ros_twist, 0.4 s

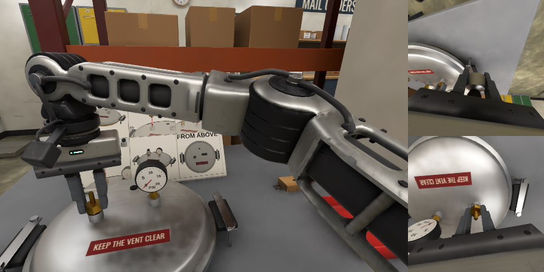R 455 84 104, 0 0 -100, -10 100 0, 21. L 360 265 120, 44 -24 -87, 48 88 0, 33. Base. Head -15 21. Camera 130 -25 333, 90 -25 -35, -27 -96 0

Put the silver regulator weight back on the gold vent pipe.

right_twist: {linear: {x: 0.000, y: 0.000, z: 0.000}, angular: {x: 0.00, y: 0.00, z: -1.70}}
right_gripper: {position: 0.000}
left_twist: {linear: {x: 0.000, y: 0.000, z: 0.000}, angular: {x: 0.00, y: 0.00, z: 0.00}}
left_gripper: {position: 0.000}
cmd_vel: {linear: {x: 0.000, y: 0.000}, angular: {z: 0.000}}
head: {pan: 0.00, tilt: 0.00}
